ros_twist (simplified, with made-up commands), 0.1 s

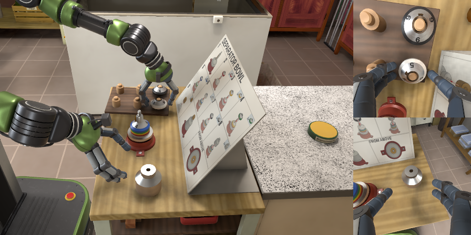R 506 -217 94, 68 0 -73, 1 -100 0, 81, tips 0 -50 145, 12 49 146, -12 49 146. L 561 130 36, 0 0 -100, 100 6 0, 64, tips 0 41 145, 12 -40 147, -12 -40 147. Base. Camera 647 -744 651, -2 79 -61, 100 5 4

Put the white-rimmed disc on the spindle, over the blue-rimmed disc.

right_twist: {linear: {x: 0.000, y: 0.000, z: 0.000}, angular: {x: 0.00, y: 0.00, z: 0.00}}
right_gripper: {position: 0.081}
right_thumb: {thumb_x: 0.000, thumb_y: 0.000, thumb_z: 0.000}
right_index: {index_x: 0.000, index_y: 0.000, index_z: 0.000}
right_middle: {middle_x: 0.000, middle_y: 0.000, middle_z: 0.000}
left_twist: {linear: {x: 0.000, y: 0.000, z: 0.000}, angular: {x: 0.00, y: 0.00, z: 0.00}}
left_gripper: {position: 0.064}
left_thumb: {thumb_x: 0.000, thumb_y: 0.000, thumb_z: 0.000}
left_index: {index_x: 0.000, index_y: 0.000, index_z: 0.000}
left_middle: {middle_x: 0.000, middle_y: 0.000, middle_z: 0.000}
cmd_vel: {linear: {x: 0.000, y: 0.000}, angular: {z: 0.00}}
